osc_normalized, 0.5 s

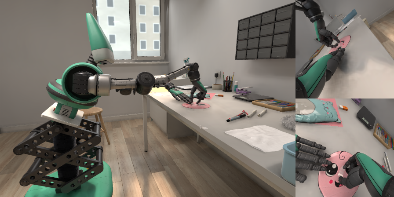R 777 -127 764, -30 0 -95, 95 1 -30, 16, tips 15 24 125, 15 66 125, 6 44 74, -10 40 66, -21 39 59. L 733 21 702, 9 -23 -97, -33 91 -25, 31, tips 56 -104 75, 26 -144 97, 4 -155 100, -18 -145 98, -40 -124 84. Camera 213 -1064 1009, 25 95 -20, 96 -26 -2

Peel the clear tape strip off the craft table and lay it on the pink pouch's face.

[-0.001, -0.006, -0.011, 0.000, 0.000, 0.000, 0.74, -0.003, 0.007, -0.001, 0.000, 0.000, 0.000, 0.000, 0.000, 0.000, 0.000, 0.000, 0.000, 0.000, 0.000, 0.000, 0.000, 0.000, 0.000, 0.000, 0.000, 0.000, 0.70, 0.000, 0.000, 0.000, 0.008, -0.002, -0.009, 0.000, 0.007, 0.002, -0.001, 0.006, -0.006, 0.000, 0.000, 0.000]
